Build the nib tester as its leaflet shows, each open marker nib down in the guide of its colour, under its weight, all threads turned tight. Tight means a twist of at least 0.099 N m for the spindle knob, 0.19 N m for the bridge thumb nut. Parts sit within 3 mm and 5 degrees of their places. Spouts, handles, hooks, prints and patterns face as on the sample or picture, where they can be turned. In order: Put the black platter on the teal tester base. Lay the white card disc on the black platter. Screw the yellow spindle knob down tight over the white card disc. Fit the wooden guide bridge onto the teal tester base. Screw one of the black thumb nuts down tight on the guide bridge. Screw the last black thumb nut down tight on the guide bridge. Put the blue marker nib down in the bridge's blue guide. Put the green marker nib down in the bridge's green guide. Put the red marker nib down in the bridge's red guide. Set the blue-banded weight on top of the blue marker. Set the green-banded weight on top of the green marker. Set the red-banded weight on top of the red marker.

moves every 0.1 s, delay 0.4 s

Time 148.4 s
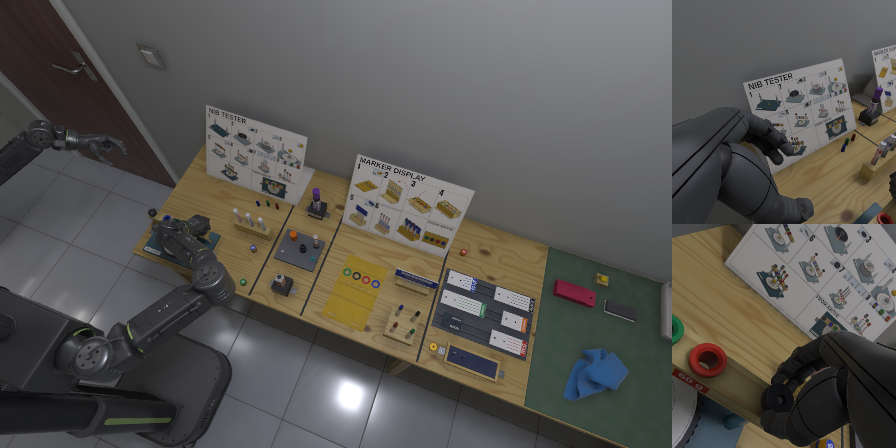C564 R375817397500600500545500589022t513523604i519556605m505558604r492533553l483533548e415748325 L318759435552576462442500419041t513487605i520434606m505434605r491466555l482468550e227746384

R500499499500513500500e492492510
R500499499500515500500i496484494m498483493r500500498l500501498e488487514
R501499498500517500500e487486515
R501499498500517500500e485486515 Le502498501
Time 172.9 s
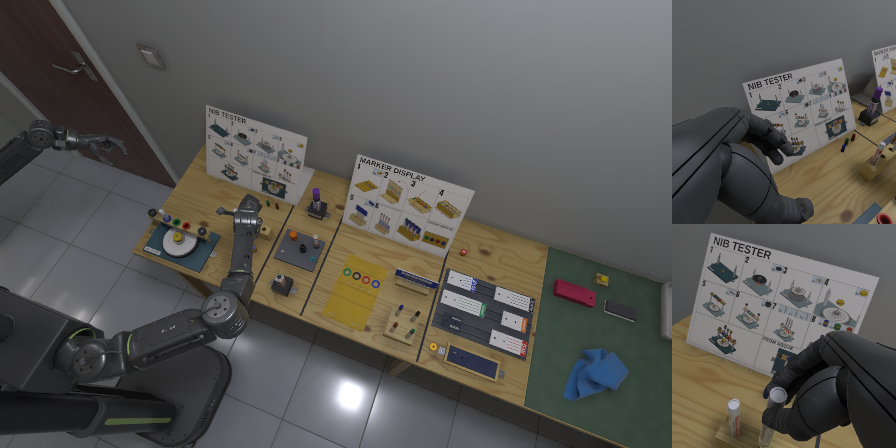C564 R411789405454587518536500593009t513525605i520546606m505548606r492535549l482534545e428734302 L318759435552576462442500419041t513487605i520434606m505434605r491466555l482468550e227746384

R428487499
R428491499
R429496500e479492532
R434500500e478497533
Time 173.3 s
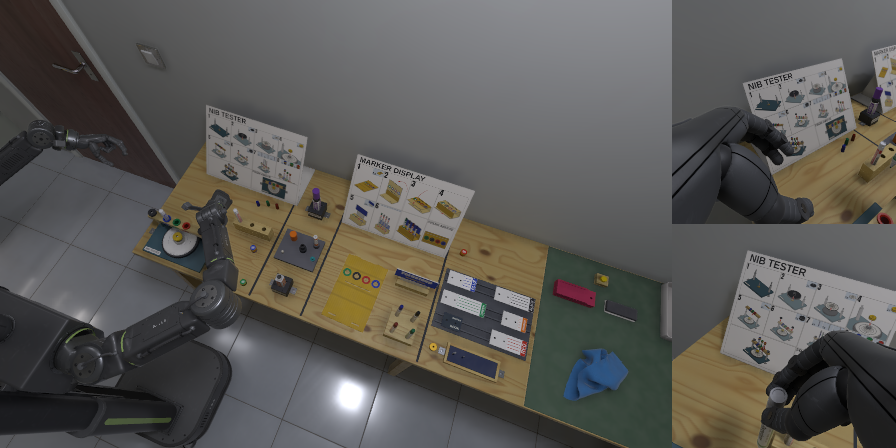C564 R388783406454587518536500593009t513525605i520546606m505547606r492536549l482535544e424725307 L318759435552576462442500419041t513487605i520434606m505434605r491466555l482468550e227746384

R442504500e478499531
R454506499
R468506499
R481504498t500508498m500496498
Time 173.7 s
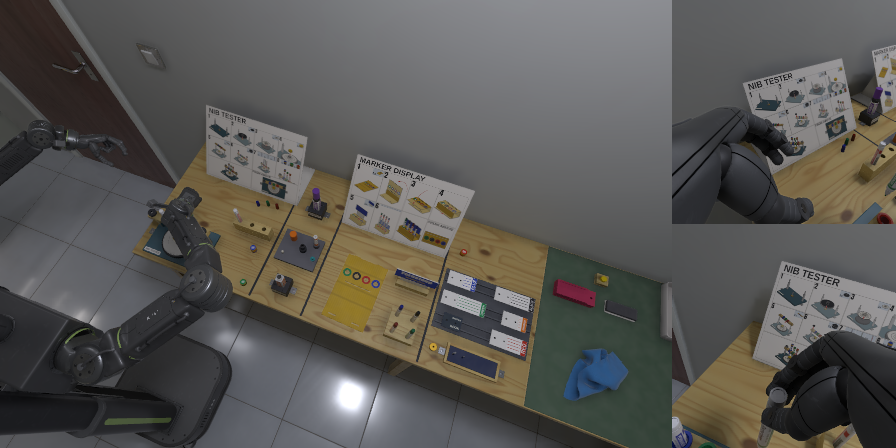C564 R364781406454587518536500593009t513525605i520546606m505547606r492536549l482535544e418722317 L318759435552576462442500419041t513487605i520434606m505434605r491466555l482468550e227746384

Rt500507498i500496498m500497498
Rr500500501l500500501
R500500499i500496499
Rr500499501l500499501
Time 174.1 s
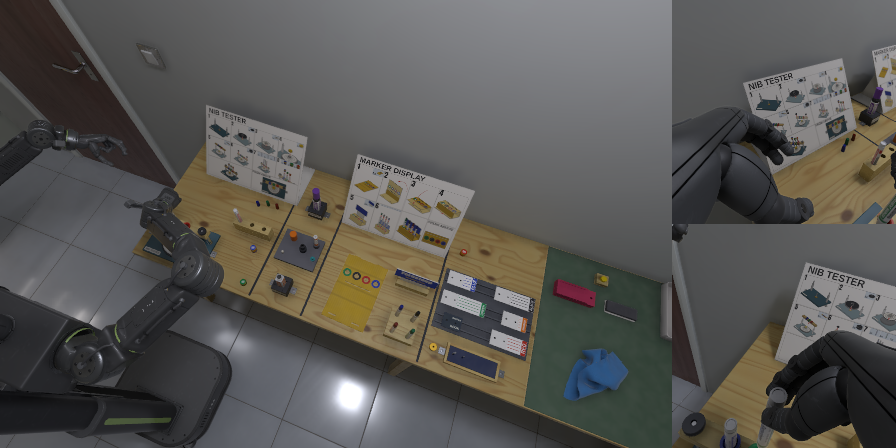C564 R351783407454587518536500593009t513525605i520546606m505547606r492536549l482535544e413723324 L318759435552576462442500419041t513487605i520434606m505434605r491466555l482468550e227746384

hold
hold
hold
hold
